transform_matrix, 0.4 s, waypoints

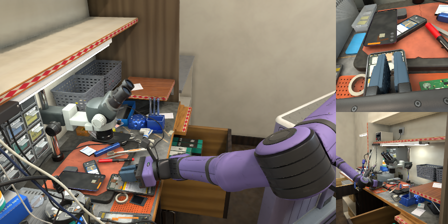R 839 -464 49, 77 -60 -22, -61 -79 1, 10. Camera 1083 171 646, -48 -73 -48, -83 55 -1
matrix: 0.177 -0.612 0.770 0.839 -0.129 -0.791 -0.599 -0.464 0.976 0.007 -0.219 0.049; gripper: 0.010

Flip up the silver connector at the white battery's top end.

matrix: 0.176 -0.612 0.771 0.827 -0.127 -0.791 -0.599 -0.456 0.976 0.008 -0.217 0.051; gripper: 0.028
